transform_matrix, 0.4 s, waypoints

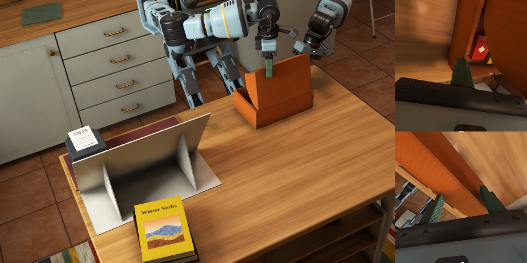R 571 -41 214, 4 0 -100, 87 -49 3, 75. L 505 129 88, 0 -43 -90, 0 -90 43, 0. Base. Camera 1814 -822 1163, -71 28 -64, 43 90 -9
right matrix: 0.492 0.870 0.035 0.571 0.871 -0.492 -0.003 -0.041 0.015 0.032 -0.999 0.214; gripper: 0.075
left matrix: 1.000 0.003 0.002 0.505 0.004 -0.902 -0.432 0.129 0.000 0.432 -0.902 0.088; gripper: 0.000
base: 0.000 0.000 0.000

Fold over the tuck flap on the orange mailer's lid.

right matrix: 0.481 0.849 0.216 0.524 0.870 -0.493 0.000 -0.041 0.107 0.188 -0.976 0.175; gripper: 0.072
left matrix: 1.000 0.006 0.001 0.506 0.006 -0.906 -0.423 0.129 -0.001 0.423 -0.906 0.081
